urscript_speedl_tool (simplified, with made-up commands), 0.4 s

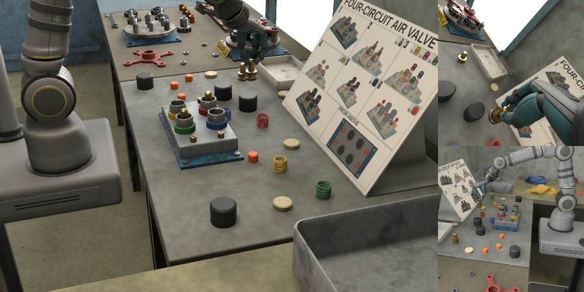R 69 420 1166, 1 100 1, 85 -1 52, 8, tips 13 26 104, 21 45 106, 5 48 105. Base. Camera 562, -1 49 87, 100 2 0

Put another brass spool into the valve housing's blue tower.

speedl(in_tool([-0.137, -0.148, -0.006, 0.01, 0.01, -0.33]), a=5)
rq_move(255)
set_thumb([0.000, 0.000, 0.000])
set_index([-0.001, -0.003, -0.002])
set_middle([0.002, -0.003, 0.001])
set_base([0.000, 0.000, 0.000])
